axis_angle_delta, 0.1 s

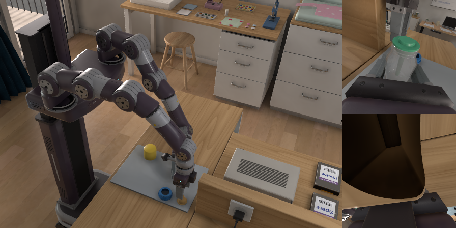R 600 -194 81, 0 0 -100, -1 -100 0, 54. L 558 -106 50, 33 -91 -26, -94 -34 0, 60. Base. Camera 889 -1004 1173, -31 71 -64, 91 41 2

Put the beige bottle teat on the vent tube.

right position: 0.0 0.0 -0.5; rotation: -0.39 -0.89 0.22 0.4
left position: 0.0 0.0 0.0; rotation: -0.62 0.58 -0.53 0.1; gripper: 5.0
base: 0.0 0.0 0.0
